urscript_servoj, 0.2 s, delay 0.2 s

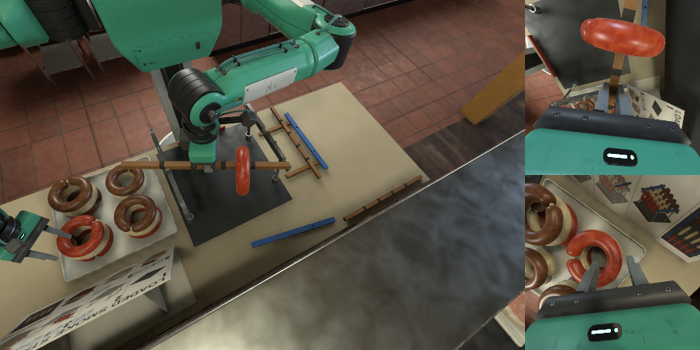R joints 93 83 -115 100 -78 53 145, 514 -496 122, 19 30 -94, 72 -69 -7, 50. L joints 94 10 -82 87 94 -97 143, 570 -60 341, 0 -2 -100, 91 -40 0, 13. Torso joints 685. Base. Camera 885 -121 864, -39 27 -88, 45 89 7
servoj([1.6182, 1.4425, -2.0083, 1.7505, -1.3552, 0.9175, 2.5246]) # right
rq_move(139) # right
servoj([1.6426, 0.1721, -1.4395, 1.5107, 1.6398, -1.6971, 2.5030]) # left
rq_move(225) # left
set_torso([0.685])
set_base([0.000, 0.000, 0.0000])

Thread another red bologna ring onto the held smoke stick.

servoj([1.5582, 1.3847, -2.0222, 1.7116, -1.3426, 0.8459, 2.5005]) # right
servoj([1.6456, 0.1705, -1.4406, 1.5116, 1.6392, -1.7007, 2.5037]) # left
rq_move(255) # left
set_base([0.000, 0.000, -0.0001])
